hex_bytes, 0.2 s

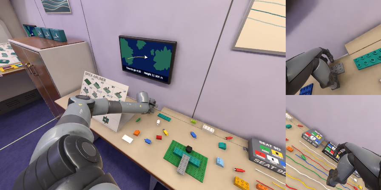R 650 412 31, 0 100 0, 57 0 82, 26, tips 17 17 107, 27 75 108, 6 44 75, -13 41 67. L 63 608 675, 5 100 6, -38 7 -92, 20, tips 17 -21 107, 26 -72 107, 6 -44 75, -13 -40 67. Base. Head 45 35. Camera 1394, 0 57 82, 100 0 0

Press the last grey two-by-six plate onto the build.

800800800800800800BB0800800800800800800800800800800800800800800800800800800D3C8017ED8007FE8157FD800800800800800800800800800800800
